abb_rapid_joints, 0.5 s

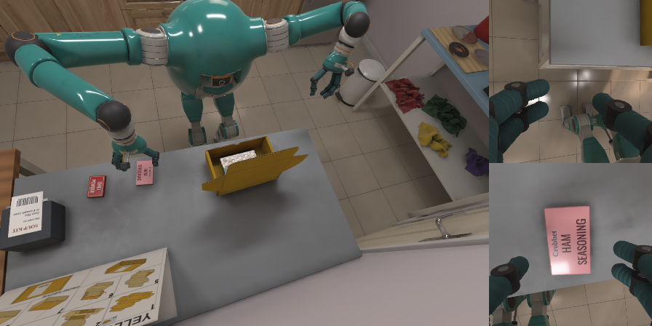R joints 142 104 -103 119 -77 86 -38, 448 -357 72, 10 -2 -99, -18 -98 0, 78, tips 0 -48 146, 12 47 147, -12 47 147. L joints 143 126 -80 132 -59 87 -51, 361 325 167, 30 -26 -92, -8 -97 25, 40, tips 0 29 145, 12 -27 146, -12 -28 146. Torso joints 349. Base. Camera 810 -226 798, -35 26 -90, 31 94 15
T_ROB_R: MoveAbsJ [142.5,104.2,-103.0,119.0,-76.8,85.7,-37.7], vmax, fine, tool0;
T_ROB_R: g_MoveTo 77.6;
T_ROB_R: Set_thumb [0.0,-47.9,146.1];
T_ROB_R: Set_index [11.5,47.0,146.9];
T_ROB_R: Set_middle [-11.5,46.6,146.7];
T_ROB_L: MoveAbsJ [142.9,125.7,-79.9,132.4,-59.4,86.6,-50.5], vmax, fine, tool0;
T_ROB_L: g_MoveTo 39.6;
T_ROB_L: Set_thumb [0.0,29.1,145.1];
T_ROB_L: Set_index [11.5,-27.2,146.2];
T_ROB_L: Set_middle [-11.5,-28.0,146.3];
Set_torso [349.0];
Set_base [0.0,0.0,0.0];

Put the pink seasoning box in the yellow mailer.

T_ROB_R: MoveAbsJ [140.9,103.7,-103.5,119.3,-77.9,83.7,-37.4], vmax, fine, tool0;
T_ROB_R: g_MoveTo 79.1;
T_ROB_R: Set_thumb [0.0,-48.6,146.1];
T_ROB_R: Set_index [11.5,47.9,146.9];
T_ROB_R: Set_middle [-11.5,47.4,146.6];
T_ROB_L: g_MoveTo 39.4;
T_ROB_L: Set_thumb [0.0,29.9,145.8];
T_ROB_L: Set_index [11.5,-27.5,146.2];
T_ROB_L: Set_middle [-11.5,-27.5,146.3];
Set_base [-0.1,-0.1,0.0];
